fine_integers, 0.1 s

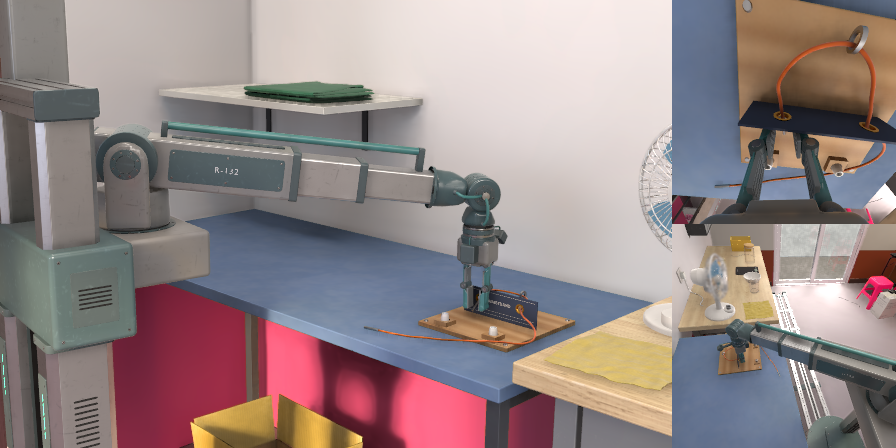R 652 -321 43, 0 0 -100, 33 -94 0, 22. Base. Camera -646 -1676 622, 56 80 -22, 82 -57 0
65206,-32117,4285,30945,5330,12,2201,0,0,0

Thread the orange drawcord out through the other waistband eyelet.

65204,-32118,4291,30943,5322,14,1,7,-11,0
